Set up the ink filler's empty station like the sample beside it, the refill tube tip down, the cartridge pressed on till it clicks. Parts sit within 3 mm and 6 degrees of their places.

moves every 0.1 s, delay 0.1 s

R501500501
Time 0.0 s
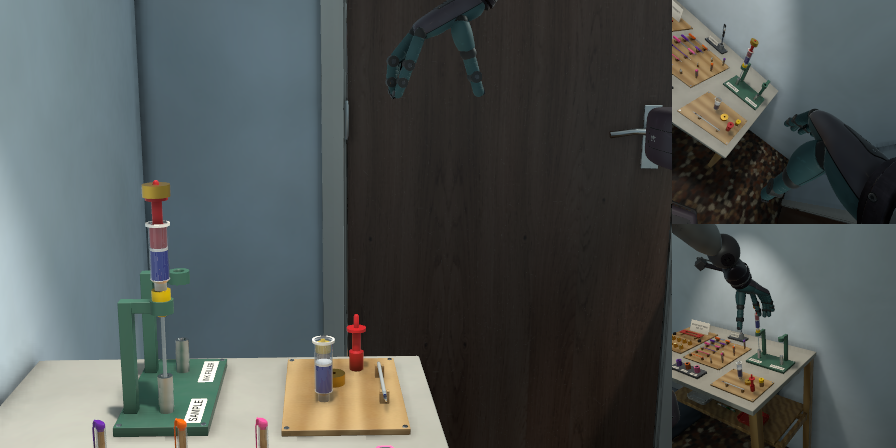C513 R537516559500600500401500489096t515488623i521606624m504606625r487607622l472604602e633410553

hold
Ri501500500r500489501l500498501
Ri502500500m501500500r500458494l502476507
Ri502500500m502500500r502437467l506446496
R501499500m502500500r503451448l507440468
Rl505463455
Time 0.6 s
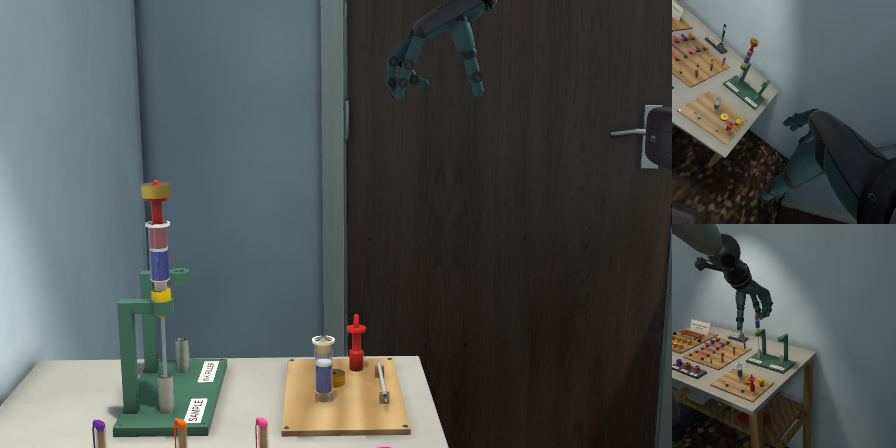C513 R537516559500600500401500489096t515488623i523605624m505606625r489549601l476561605e633410553

Rl501490465
Rl500500486
Rr500500495l500501494
B505502500
B515507500
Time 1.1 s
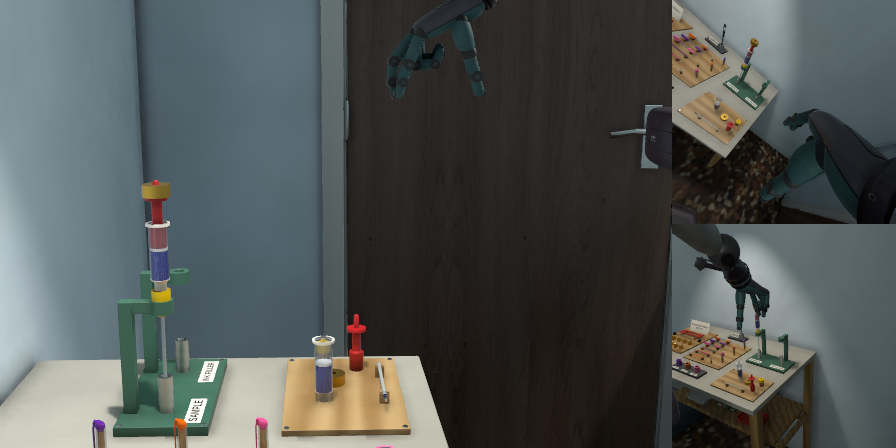C513 R537516559500600500401500489096t515488623i523606624m506606625r490540567l479539560e632410553

B526513500
B529514500
B521510500
hold
hold
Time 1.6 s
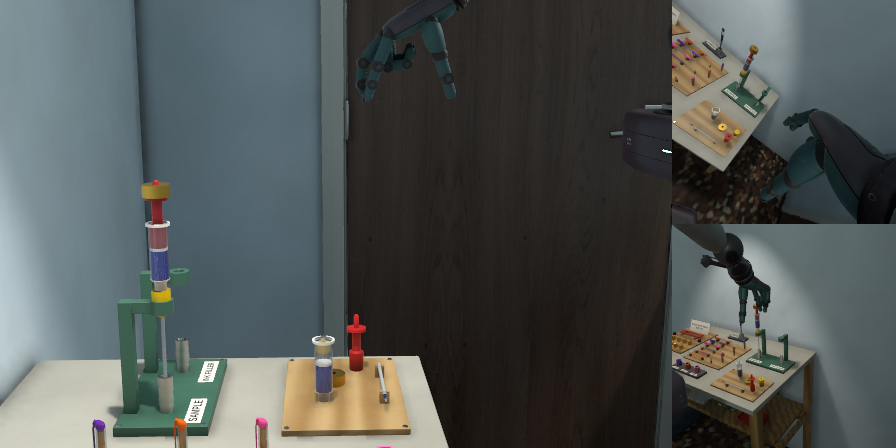C513 R525517552501600500401501489096t515488623i523606624m506606625r490540566l479539560e622410546

hold
hold
hold
hold
hold
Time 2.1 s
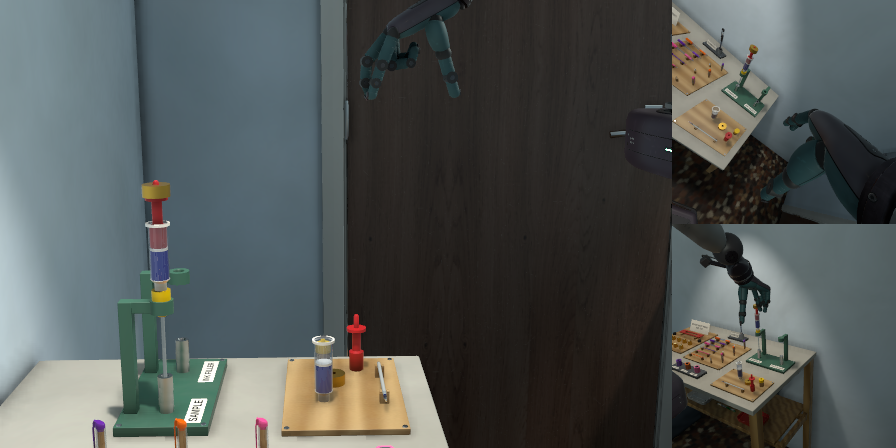C513 R527516553500600500401500489096t515488623i523606624m506606625r490540566l479539560e623410547

hold
R500496499t500505501i500493501m500494500
R497496496t500512501i500485501m500488500
R492510491t500513501i501486501m500488500
R488529486t500513500i501489500m500488500
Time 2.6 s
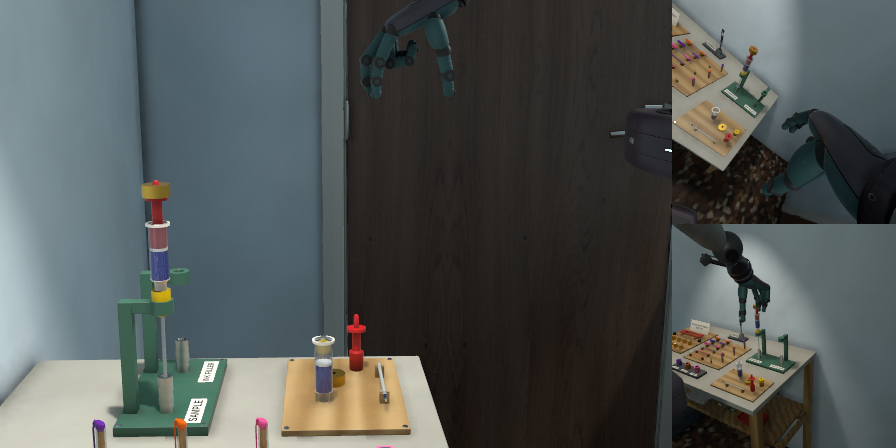C513 R527515552500600500401500489084t515496624i523594626m506597625r490540566l479539560e623410547

R485548482500499500500t500512500i500489500m500488500
R483557480t500513500i500489500m500488500
R485559481t500506500i500501500
R486556483500500500500t500505500i500499500m500498500r500500499l500500499
R487553483t500501500i500496500m500497500r500501500l501500500e442533557
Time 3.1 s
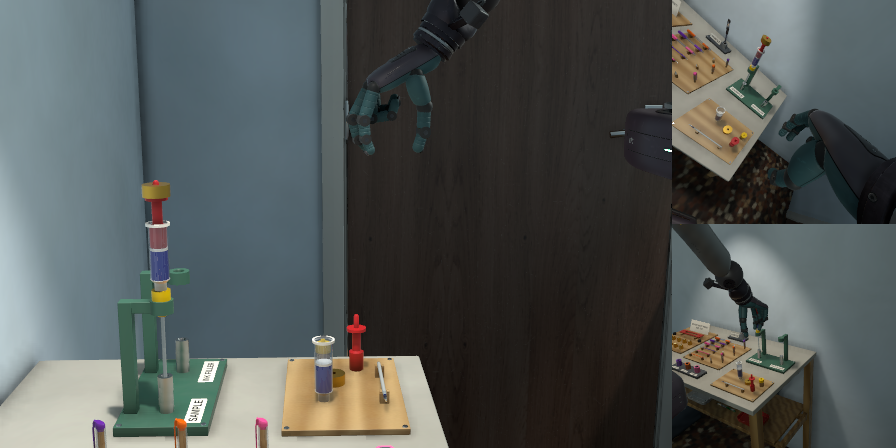C513 R519539543501600501401501488055t515513624i524583626m506581625r490540566l478539559e599416557

R485555481499499501500t500503500i500495500m500496500e439542552
R483559478t499500500i500500499m500499500e435551544
R482562477t500507499i500498499m500497499r500500499l500500499e435559535
R483564478t500502500m500499500r500499500l499500500e439563525
R484565479500499501500t500504500i500497500m500497500r500500499e444566517
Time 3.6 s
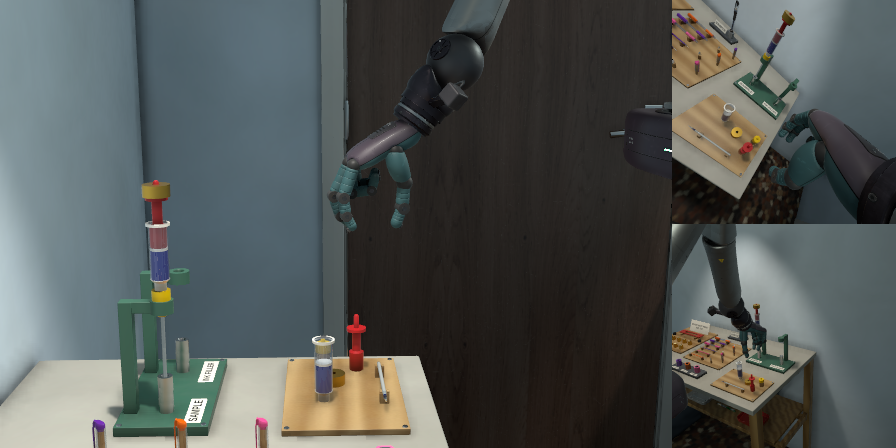C513 R512564535501600500401501487045t515518624i524578625m506577625r490540566l479539559e572437574

R487561482t500498500i500500501m500500501r499500500l500500501e452564511
R490553487e463556508
R495539492t500498500m500501500e476541506
R498522497
Rr501500500
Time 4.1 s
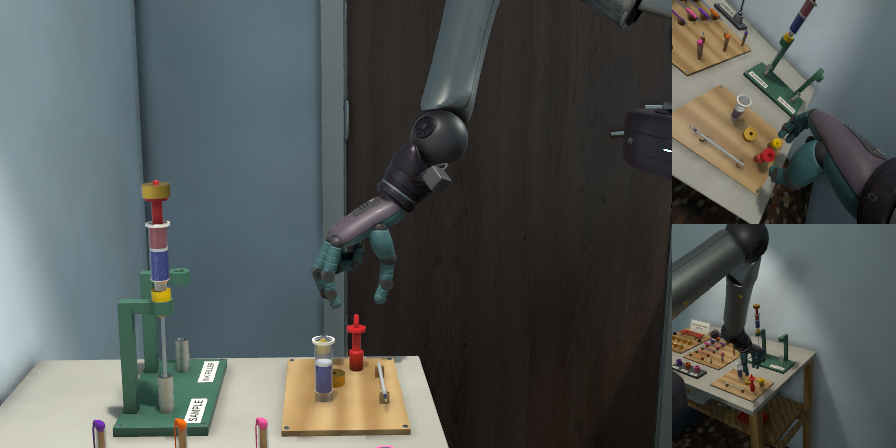C513 R507585529500600500401500486046t515516624i524578626m506577625r489540566l478539560e557459578

hold
hold
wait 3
R502498501
hold
hold
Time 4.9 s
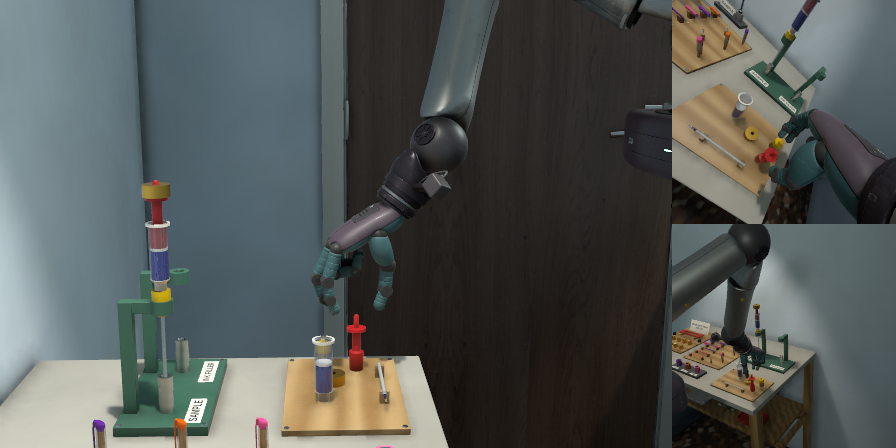C513 R508585529500600500401500486047t515516624i524578626m506577625r490540566l479539560e557459578

hold
R501508499t500505500i500494500m500495500
R501515499
R501520499t500505500i500494500m500495500
R500519500t500504500i500493500m500495500
R500514500t500504500i500493500m500495500
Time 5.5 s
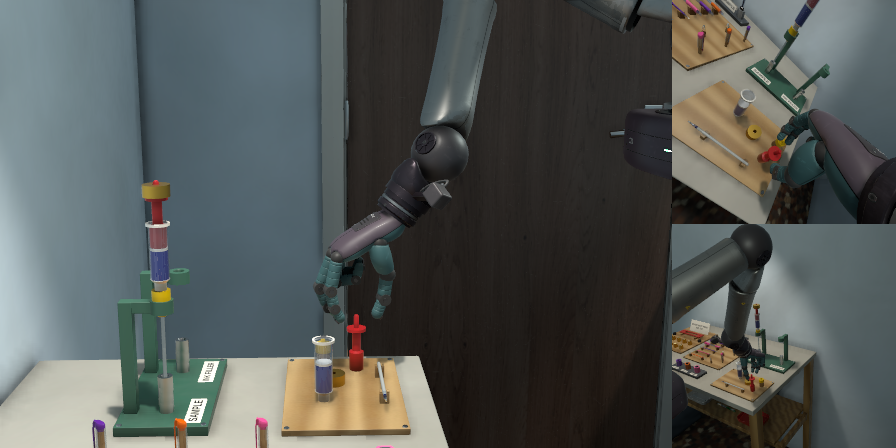C513 R508590529500600500401500486036t515521624i524571626m506572625r490540566l479539560e555465579

R501509500t500504500i500493500m500495500
R501504500t500504500i500493500m500495500
Rt500504500i500493500m500495500
Rt500504500i500493499m500495500
Rt500499500i500498499m500495500
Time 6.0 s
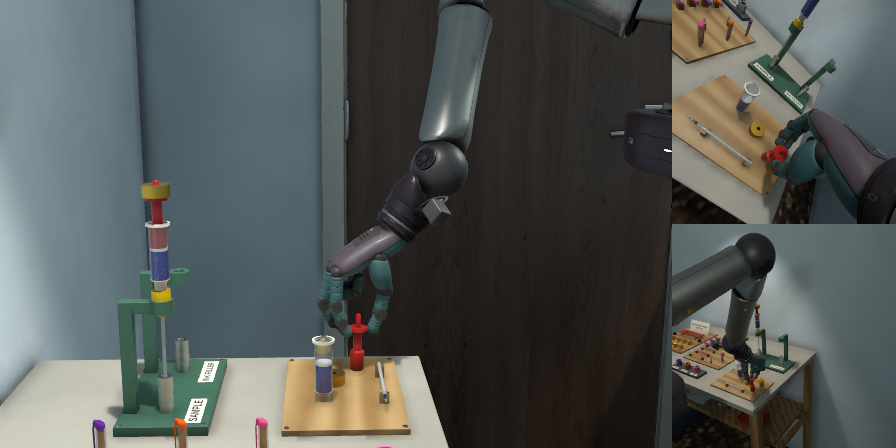C513 R508593529500600500401500486022t515526624i524561626m506564625r490540566l479539560e554467579

Rm500494500
Rt501506499i499496499m500499499l500500499
Rt501513497i499494498m500499498r500500498l500500498
R500498500t501515497i499493498m500498498r500500497l501500497
R498489499t501512497m500496498
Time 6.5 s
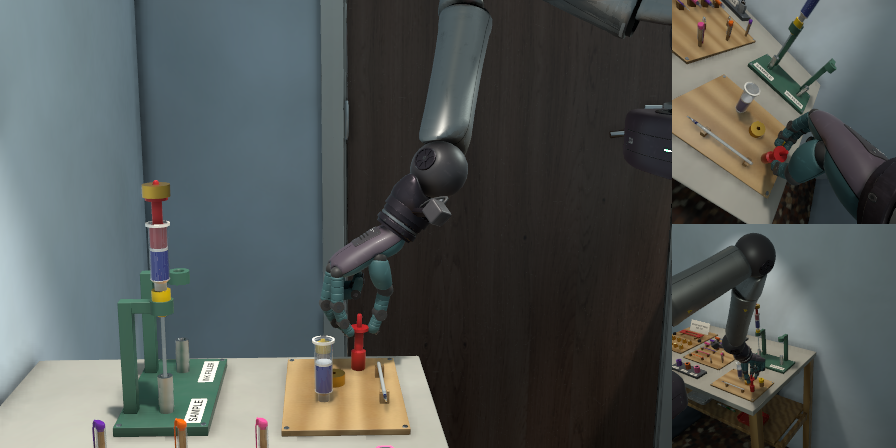C513 R508594529500600500401500486019t515526624i524559625m506562625r491540565l478539559e554467579

R494480496i498493498m500495498r500500497l501501497
R481477489r499500497e501480480
R467481481l500500498e496485469
R456490475t502512498i498492498r500500497l500500498e490494461
R454498473l500500498e487502456
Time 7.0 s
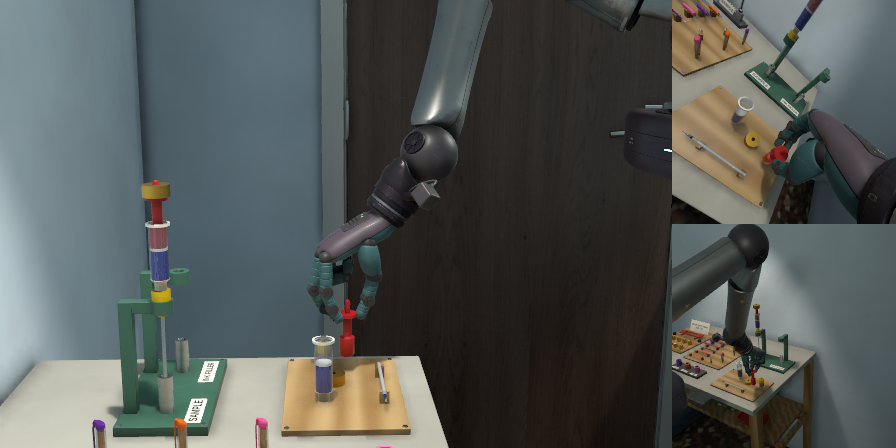C513 R500587525500600500401500486019t514527624i524559626m506562625r490540561l479540555e553461570

R464506479t502512497r500501497l500501498e487510465
R477511486t502513497l500501498e489514479
R490510494i499491497m500494498
Rt502514497r500501499l500501499
Rl500501499
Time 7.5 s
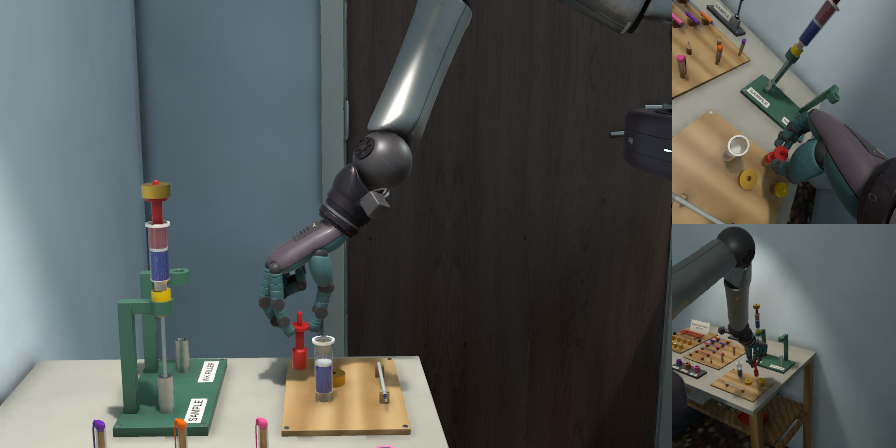C513 R488590518500600500401500486019t514527624i525559626m506562625r490541557l478541552e549465560

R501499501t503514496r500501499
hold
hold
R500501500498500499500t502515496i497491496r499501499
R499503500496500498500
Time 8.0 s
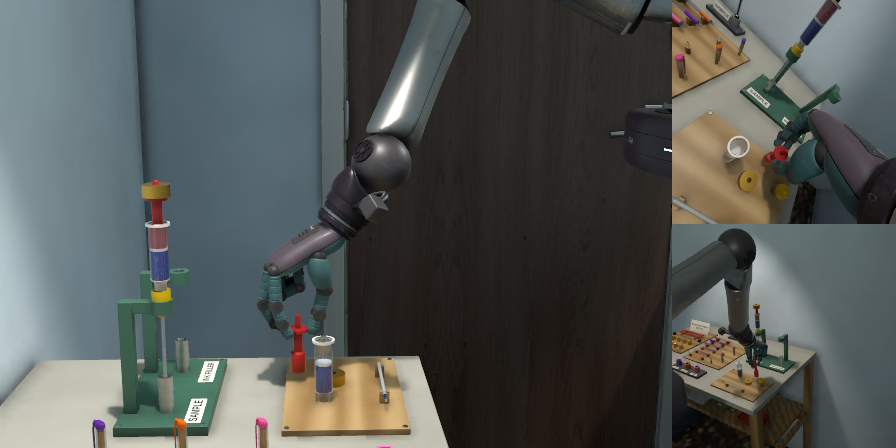C513 R488590518500600500401500486018t515527624i525559626m506562625r490542556l478542551e549465561

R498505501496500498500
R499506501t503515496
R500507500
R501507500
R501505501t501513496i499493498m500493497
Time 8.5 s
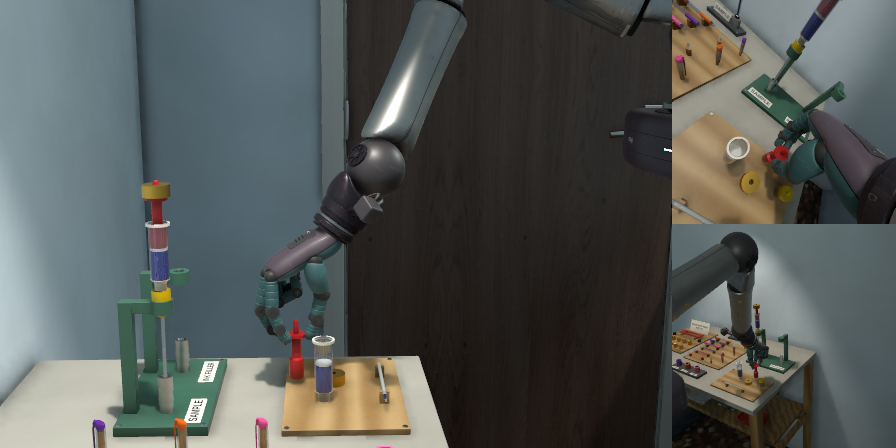C513 R487593518502600496401502486005t517536622i523552623m506559624r490543556l478542551e548468562

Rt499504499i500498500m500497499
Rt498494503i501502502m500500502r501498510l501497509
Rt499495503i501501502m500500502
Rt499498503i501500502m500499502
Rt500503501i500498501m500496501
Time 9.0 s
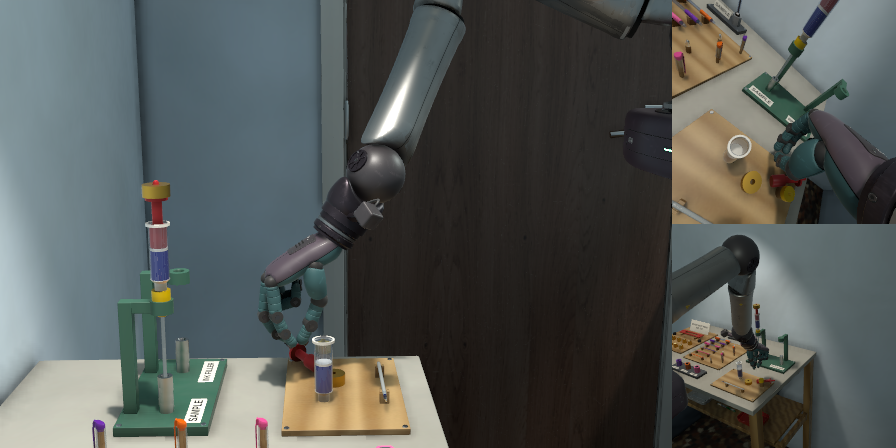C513 R487594518502600496401501486004t515535624i524553625m506555625r490541565l479539559e548469563

Ri500498500
Rt500497501i501506502m500495497
Rt499480503i501521504m499489484
Rt500465502i498540502m499487466
Rt500461499i494540498m500494459
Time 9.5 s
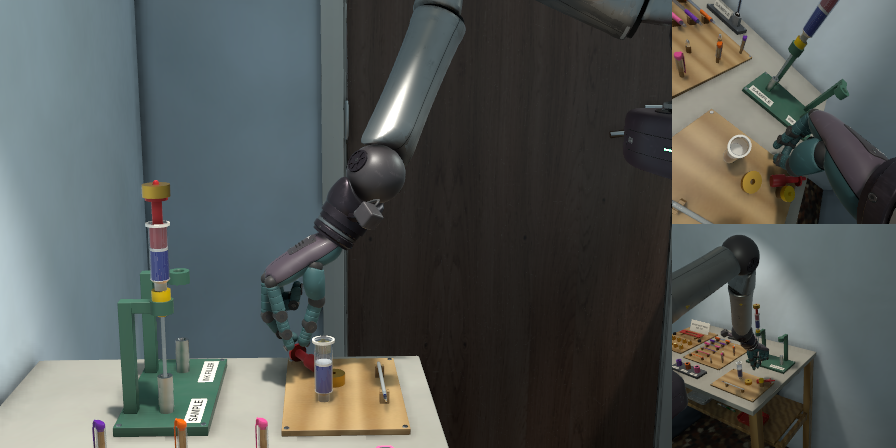C513 R487594518502600496401501486014t515526627i525566629m505543614r491541566l479539560e548469563

Rt501471496i493529495m501503469
Rt500482496i494517495
Ri496508497m501502495
Rm500501498
hold
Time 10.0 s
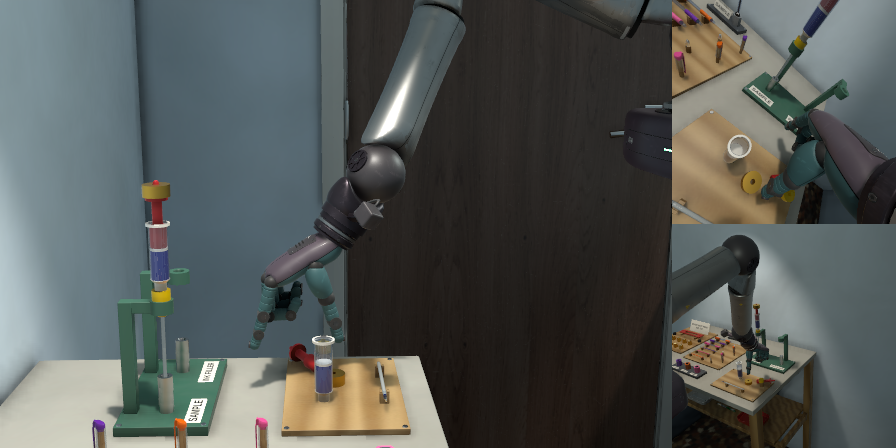C513 R487594518502600496401501486070t515488623i516602625m506543575r491541566l479539560e548469563

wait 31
R508499501499501500500t500515501i499489500
R515499502498501500500t500516501i499488501
R521498503497502500500t500513498i500489498
R523498503496502500500t500509492i500490488
R523499503497502500500t501511485i501489482
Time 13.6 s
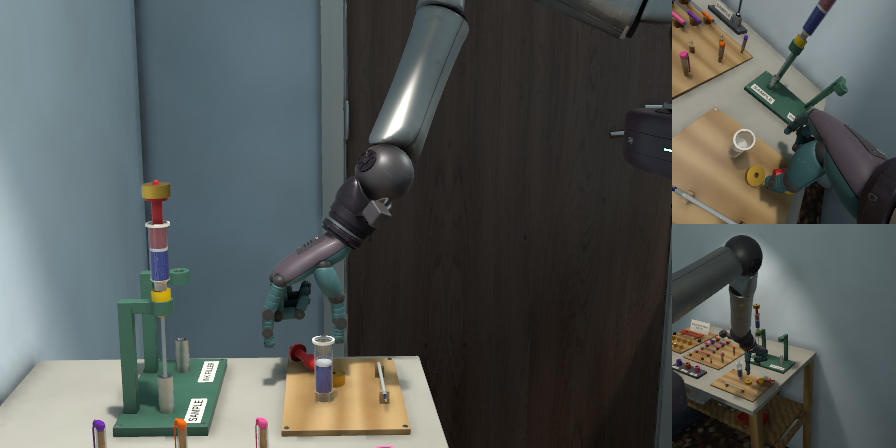C513 R492593518502600494401501488046t515505623i515588624m506544574r491541566l479539560e549469568

R523499502497502500500t501510485i501490485
R522499502497502500500t501511490i501490493e505507521
R522499503497503500500t501511496i501490499
R522499503497503500500t501510498i502488500
R523499504497503500500t501509499i501495500
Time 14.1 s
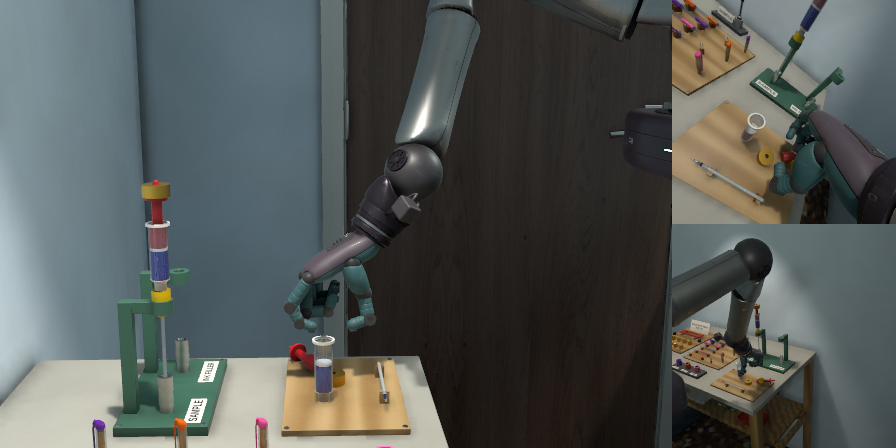C513 R501593519502599489400501492020t517522607i517570608m506544574r491541566l479539560e552471577

R523499502497502500500i501495500
R523501503497502500500t500504500i500497500
R520503502497502500500t499495500i500498499
R518505502497502500500t500499499i501495498m500500498r500500499l500500498
R514506502t500502500i500499500m501500500r500500501l500500499
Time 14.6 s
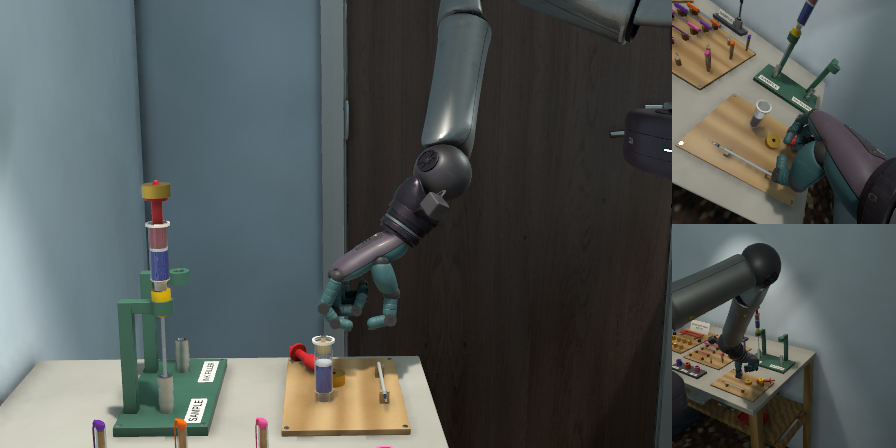C513 R510594520501599485400500495011t517527606i518563607m506544574r491541566l479539560e554474584

R512507501498501500500m500500501l500500501
R509509501498501500500t500500501i499500501m500500501l500500501
R508510501498501500500t500502499i500497499m500500499r500500499l500500499e501517510
R506511501498502500500t500502500i500500501m499500500r499500500l501500500e501518510
R504511501i500501500m500500501
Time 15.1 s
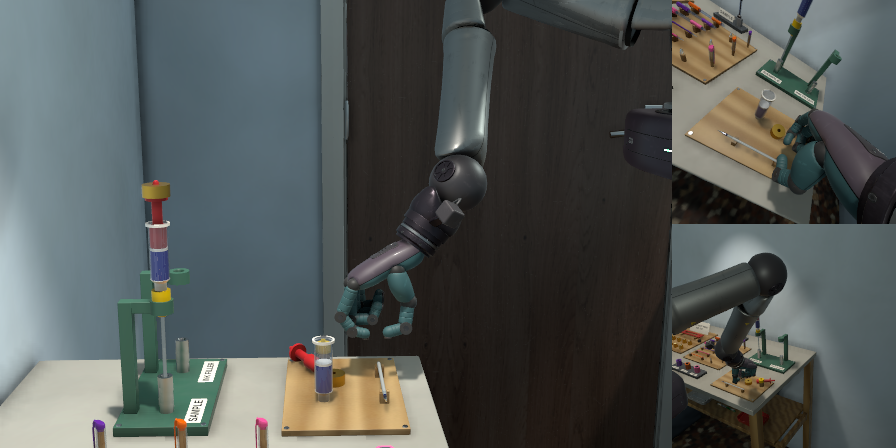C513 R514597520501598482400500497006t517531606i518560607m506543574r490541566l478539559e554480588

R502510501m500500501l500500501
R501508500
R501507500
R501507500
R501507500
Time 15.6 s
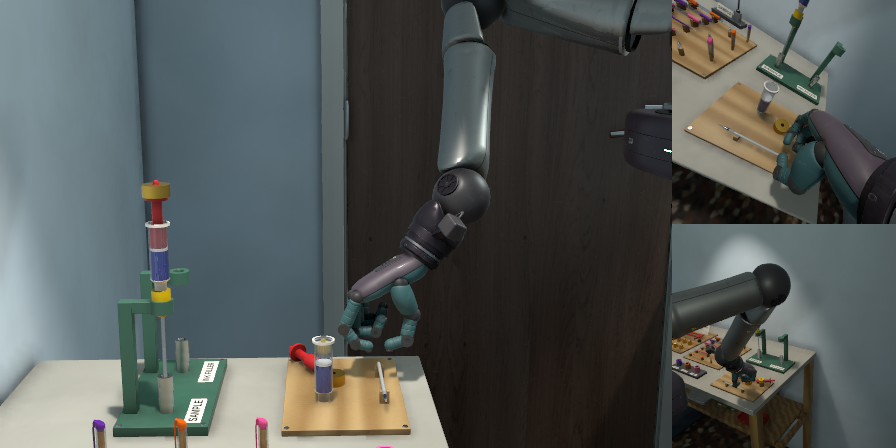C513 R515601520501598481400500498006t517532606i518562608m506543574r490541566l478539560e554484589

R501506500
R501504500
hold
hold
hold
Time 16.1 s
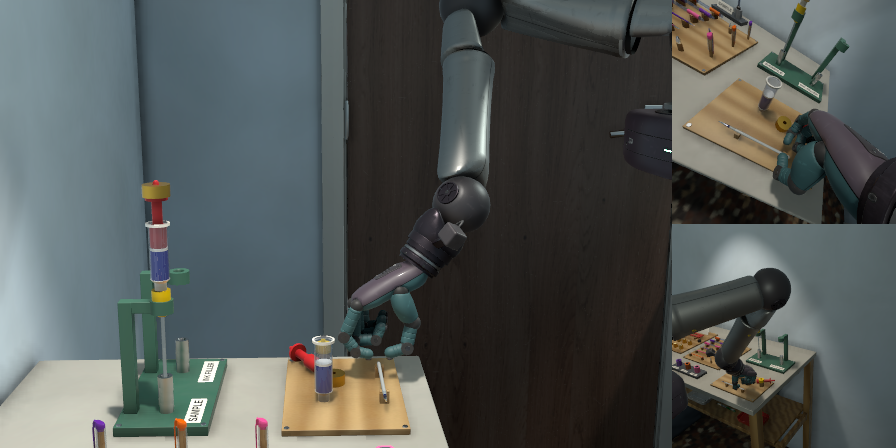C513 R515604520501598481400500498006t517532606i518562608m506543574r490541566l478539560e554486589

R500507500
R500513500
R501513500500501501500
hold
hold
hold
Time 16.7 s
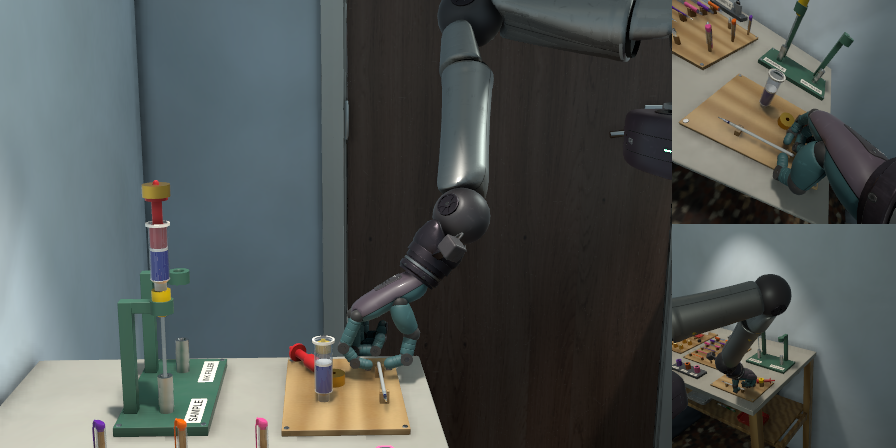C513 R515607520500598481400499499006t517532606i518562608m506543574r490541566l478539560e553490589

Rt500505500i500495500
hold
hold
Ri500495500
Rt500496500
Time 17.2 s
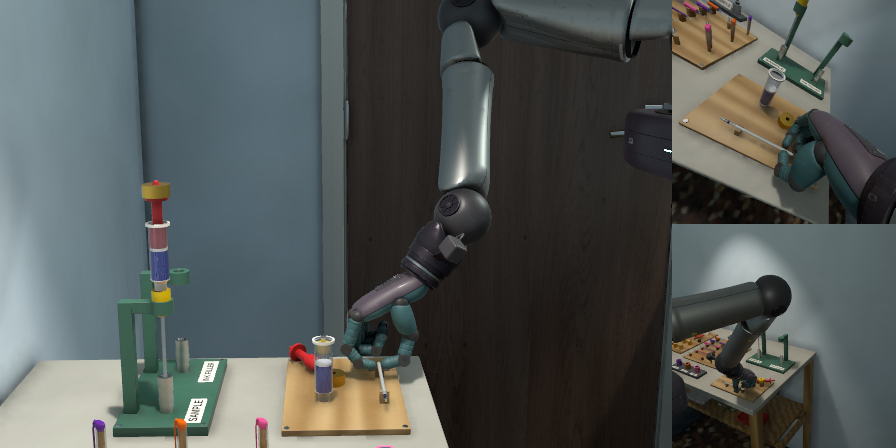C513 R515607520500598481400499499000t517536606i518558608m506543574r490541566l478539560e553490589

Ri501495500
Rt500499499i500499499
Rt501504498i501498498m500500498r500500498l501501498
Rt500504500i500498500m500501500r501500500l501500500
Rt500504501
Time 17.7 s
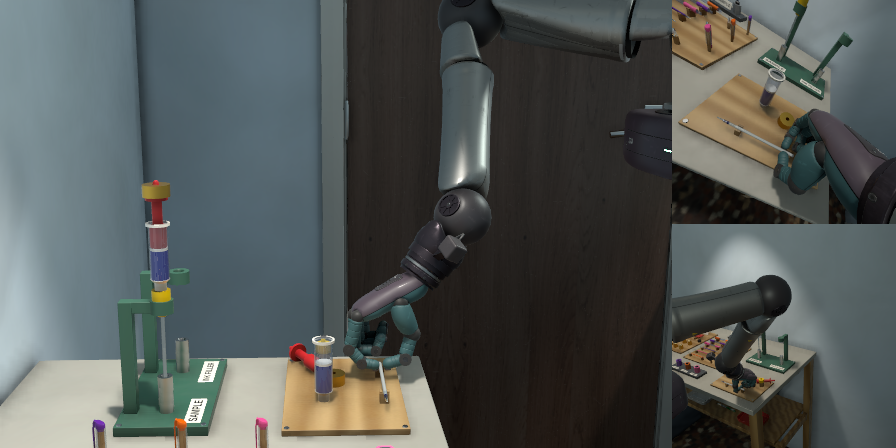C513 R515607520500598481400499499000t518536605i519553607m506543573r490541565l479539559e553490589

Rt500503501i500502501m500500501l500500501
Rt500500499i500499499
Rt500502498i500496497m500500497r499500497l500500498
R500500500i500496498
Rm500500497r500500497l501500497
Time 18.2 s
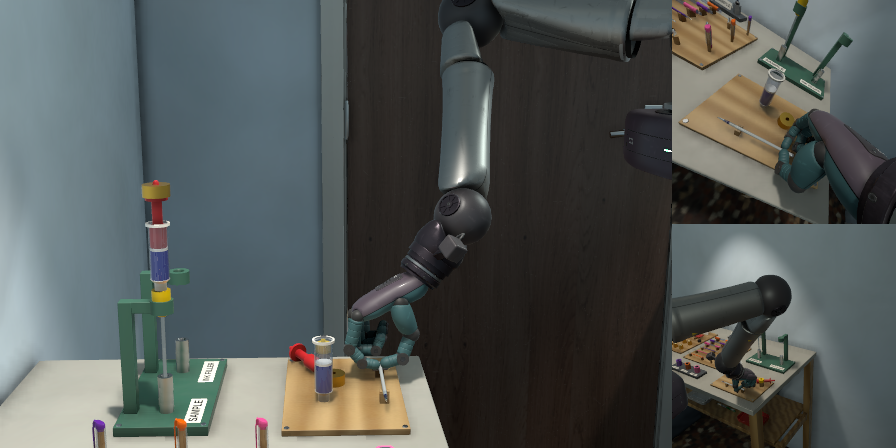C513 R515607520500598481400499499000t518538605i519552607m506544572r490541565l479539559e553490589

Rt500501500i500498500m500500497r500500497
R500497501m500500497l500500498
R499486501503499500500r500501498l500501498
R497472501507498501500t500503499e498466487
R492456503513497503500
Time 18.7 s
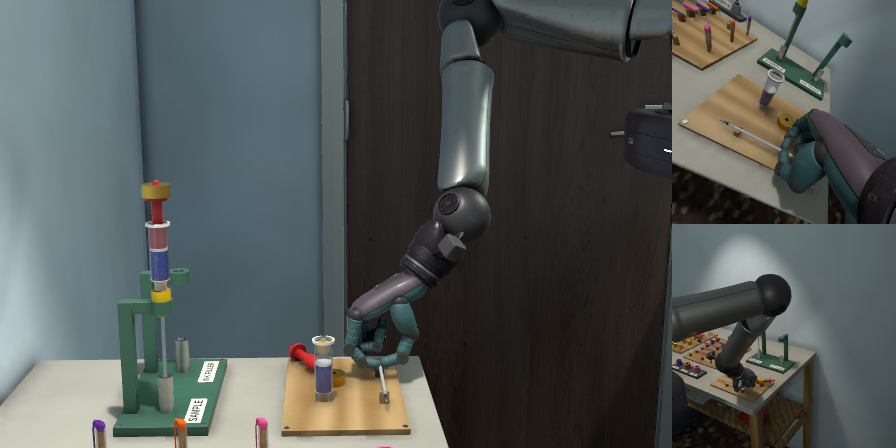C513 R514605520500599483400499498000t518537606i519552608m507544568r490541561l479540555e553485587

R486448507518497504500
R479446511521497504500
R474448513522496504500i500497498e507437453
R471452513522496504500i501497498e510448456
R470455513522496504500m500500499r500500499e511458460
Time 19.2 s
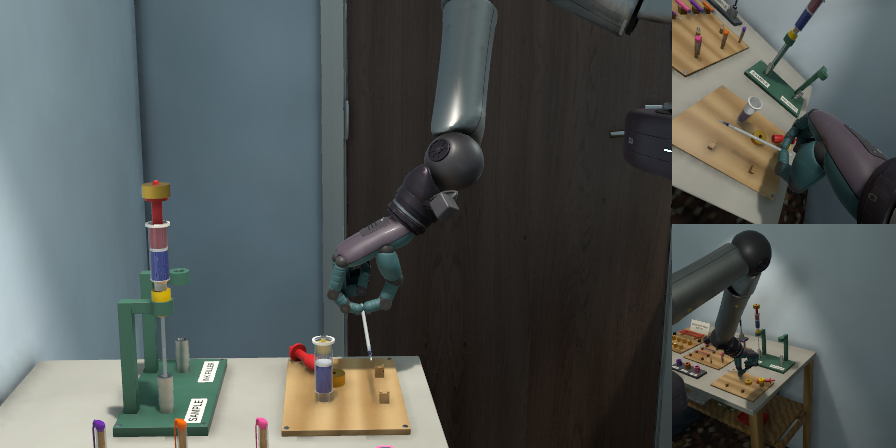C513 R506584525495599509400495493000t517538606i519552608m507544568r490541561l479540555e554459570

R468458511522496504500e510466460
R467460509522496505500e508475463
R466462507523497505500e505483466
R466464506523497505500e503489469
R466466504523497504500
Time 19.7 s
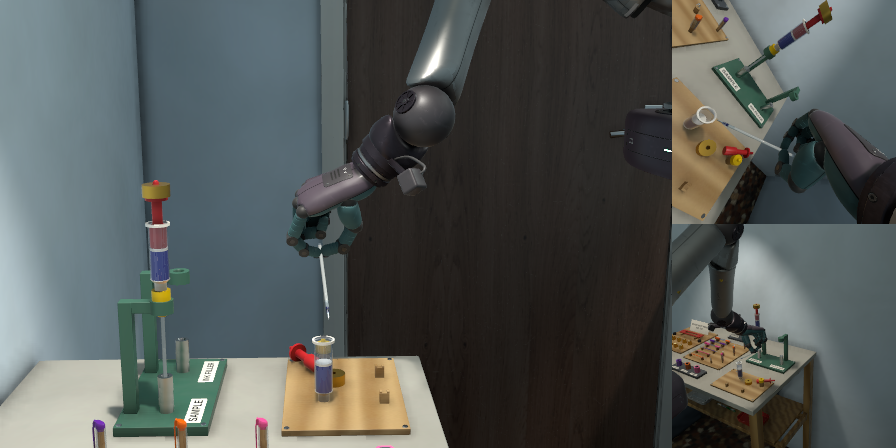C513 R492567531487591540401493485000t517538606i520552608m507544567r490541560l479540555e558448555

R465468502522496504500
R465470500522496504500
R465471498522496505500
R465473498522496505500
R465474496522496505500t501503499
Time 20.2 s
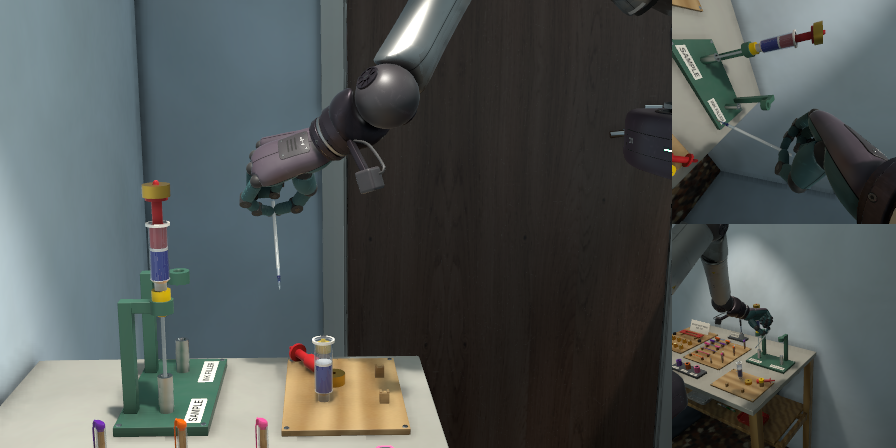C513 R476553532479572566403493477000t517538606i520552608m507544567r490541560l479540555e556449543

R465476496522496505500
R465479494523496505500i500496498m500500499l500500499
R464481494523496505500t500504498m500500498r499501498l500501498
R464484493522496505500
R465487494522496505500
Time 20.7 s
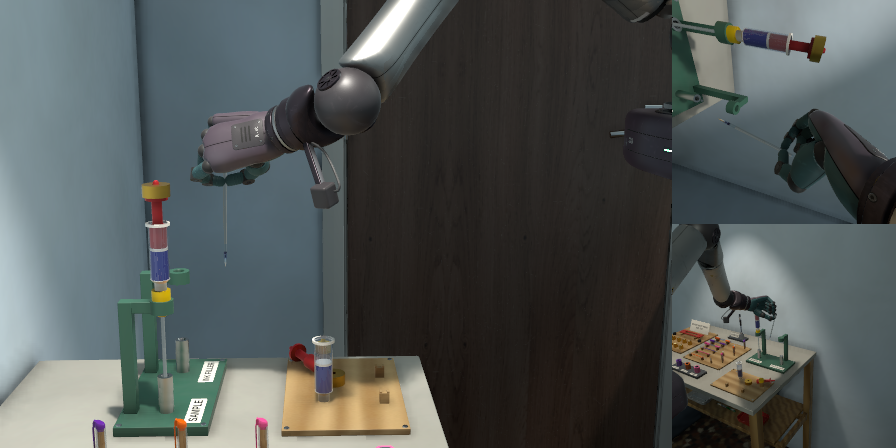C513 R460543530471545585405496470000t518538606i519552608m507544566r490542559l478541553e553457532

R467492494521496505500t501504498m500500499r500501499
R475502495517496504500
R484510496512497503500
R494511498
Rt500503499i500497498
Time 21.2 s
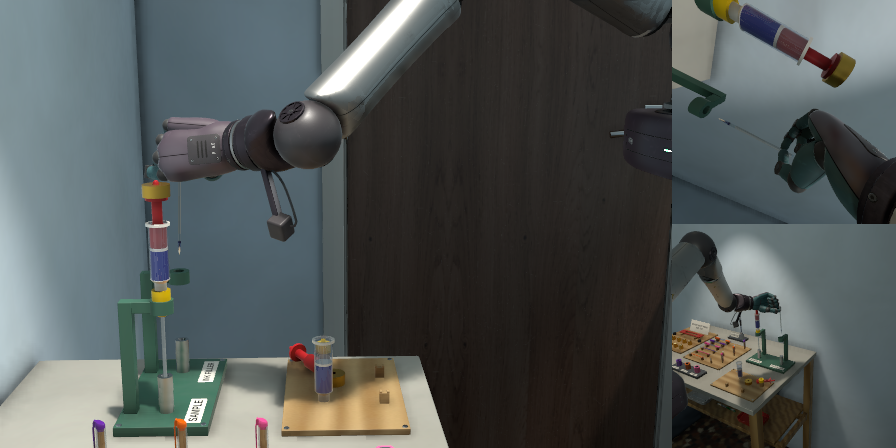C513 R448542528465520592406499465000t518538606i519552608m507544565r490543558l478541553e549470525

R501501501m500500501r500499501l500500501
R501499502500500500500m500500502r500499502l500499501
hold
Rm500500502l501499501
R501500501
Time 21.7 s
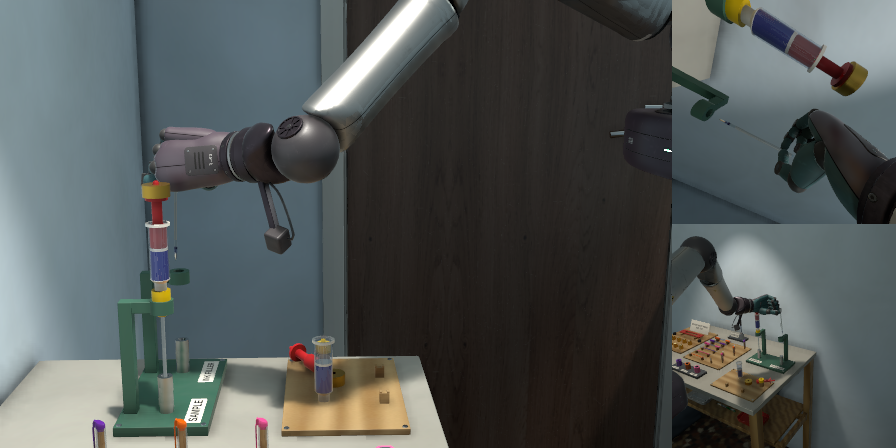C513 R448543528465519592407500464000t518538607i519552608m507544567r490542560l478540554e549470524

R500502501497500497500
R500506501495500495500
R500516501495500495500
R500528501
R501543501498500499500
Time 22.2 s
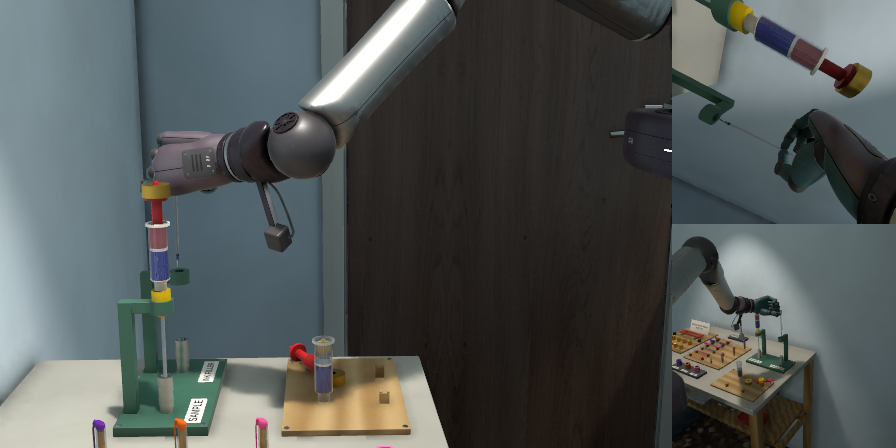C513 R447548527466525591407503464000t518538607i519552608m507544568r490542560l479540554e548472525

R501552502
R501551502
R501543502499500500500
R501532502
R502523502
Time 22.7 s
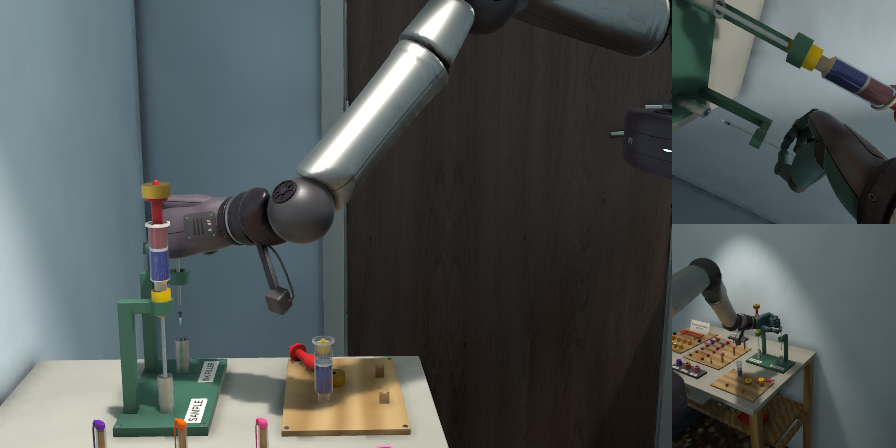C513 R447567528466527590407502465000t518538607i519552608m507544568r490542560l479540554e545487523

R501514502
R501506501
hold
hold
Rt500502499i500498499
R501498501t500501500i500499500
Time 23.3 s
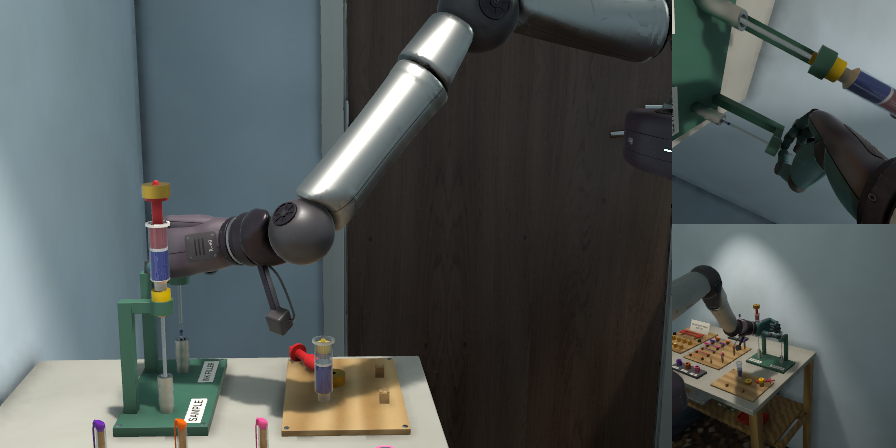C513 R447571528466527590407502464000t518538607i519552608m507544568r490542560l479540554e545491523

R501497501t500499500i500501500
R501496501499500500500t500497500i500503500e500497505
R503492502496501500500t500494500i499505500
R504488502492502499500i499509500m500500502r500500502l500500502
R508485502487503498500t500497500r500499504l500500503
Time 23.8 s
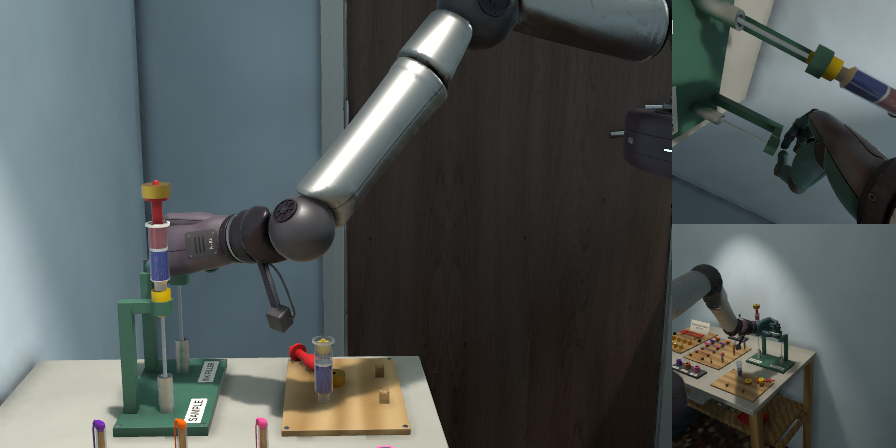C513 R448570528467529590406502465002t518534607i518556609m507544568r490542560l479540554e545488525

R511485502483504497500m499501503r500499505
R514487503480505496500m499500505r500499503l500500502
R515489503479505496500r500500502l500500502
R513491503482504496500r500500501
R511493502486503497500i500500499
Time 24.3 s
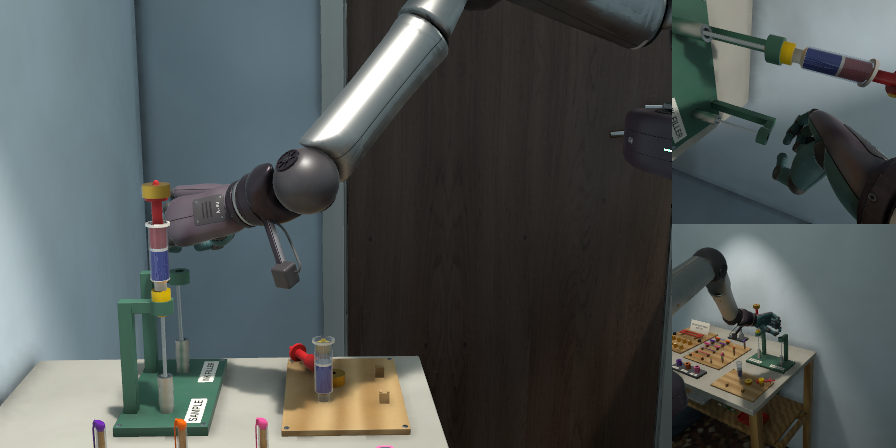C513 R452565528474552581404498471006t518532607i518562609m506544574r490540565l478540558e546474533

R507496501491502498500l501499501
hold
hold
hold
hold
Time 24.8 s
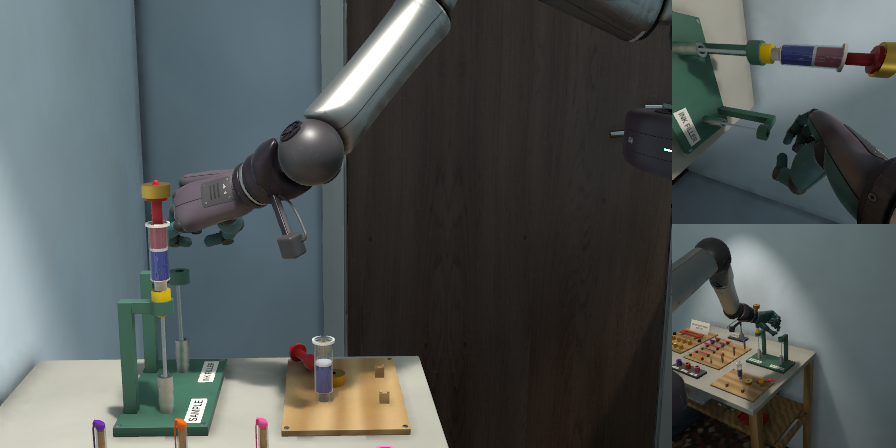C513 R455565528477561576404497473007t518532607i518562608m506544574r490540566l479539560e546471536

hold
hold
R501499502
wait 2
Rt500499501i499501502m500500501
Rt500492509i499510511m500501512
Rt500477517i498524517m499510532
Rt498464515i505536513m498539546
Rt500467507i506531504m499558536
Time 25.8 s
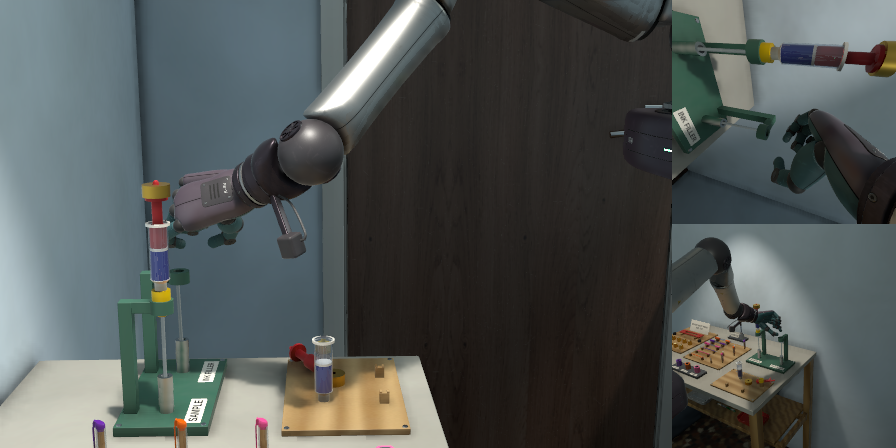C513 R455565528477561576404497473034t518516621i516581624m505548599r490540566l479539560e546471536

Rt498479499i506516499m500544516
Ri503506499m502527502
hold
hold
hold
